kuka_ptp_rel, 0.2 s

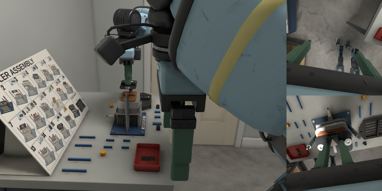R joints 122 48 -82 99 96 -102 55, 512 -257 179, 1 0 -100, -4 -100 0, 25. L joints 130 57 -71 113 -69 115 -118, 411 287 280, 0 0 -100, 0 -100 0, 110. Torso joints 416. Base. Camera 452 575 471, 1 -92 -39, -100 -1 0

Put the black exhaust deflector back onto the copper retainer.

R: PTP_REL {A1 -1.59, A2 -0.04, A3 -0.59, A4 0.98, A5 -1.19, A6 1.59, A7 0.74}
R: GRIP(0.3)
L: PTP_REL {A1 -0.12, A2 0.12, A3 0.00, A4 0.11, A5 -0.03, A6 -0.07, A7 -0.04}
